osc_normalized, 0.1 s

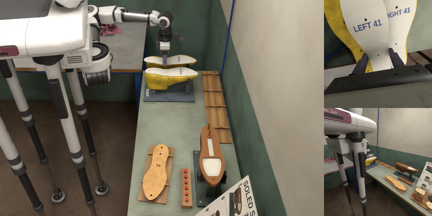R 573 242 180, 0 1 -100, -17 -98 -1, 59. Base. Camera 345 -1068 1041, 12 73 -67, 99 -16 0

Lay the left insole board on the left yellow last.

[0.014, 0.042, -0.012, 0.000, 0.000, 0.000, 0.11, 0.000, 0.000, 0.000]
